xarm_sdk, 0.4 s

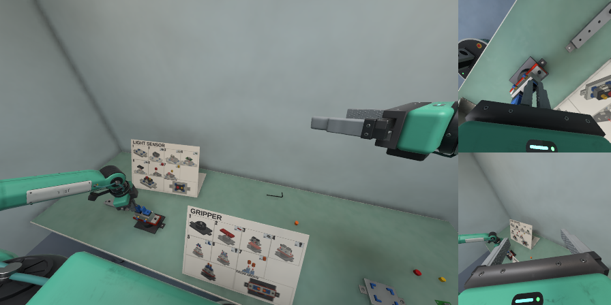R 437 -102 1507, 64 70 -32, 71 -69 -11, 110. L 388 550 991, -1 0 -100, 85 53 -1, 9. Base. Head 15 40. Camera 137 24 1637, 74 20 -64, 26 -96 0
right.set_servo_cartesian([436.5, -102.0, 1506.6, -161.3, -70.4, 28.1])
right.set_gripper_position(850)
left.set_servo_cartesian([388.1, 549.9, 990.6, -179.6, -0.2, 122.1])
left.set_gripper_position(69)
base.move(0.0, 0.0, 0.0)
head.move(15.3, 39.5)

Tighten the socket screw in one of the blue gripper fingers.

right.set_servo_cartesian([436.6, -102.1, 1506.6, -161.2, -70.5, 28.0])
left.set_servo_cartesian([393.8, 550.3, 991.3, -179.8, 0.2, 71.9])
left.set_gripper_position(0)
